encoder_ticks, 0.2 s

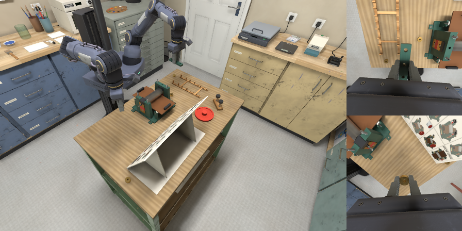R joints 44 35 47 47 -46 101 -56, 498 -506 232, 0 0 -100, 65 -76 0, 23. L joints -22 47 19 55 -30 92 21, 535 -4 218, 0 0 -100, -30 -95 0, 23. Torso joints 482. Base. Camera 930 -899 777, -27 62 -74, 90 44 4
2550,2449,2582,2579,1524,3198,1412,23,1801,2584,2266,2675,1709,3096,2290,23,482,0,0,2048

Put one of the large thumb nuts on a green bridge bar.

2549,2448,2582,2581,1524,3198,1414,13,1802,2583,2267,2676,1710,3096,2289,14,482,-13,-61,2061
